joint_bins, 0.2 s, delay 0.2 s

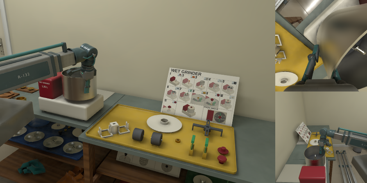R joints -58 96 16 59 12 -93 -163, 298 488 182, -15 16 -97, -65 73 22, 12. Torso joints 636. Base. Camera 722 -640 654, -11 92 -37, 99 14 5

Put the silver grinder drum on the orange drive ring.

128 128 128 128 128 128 128 1 128 128 128 128
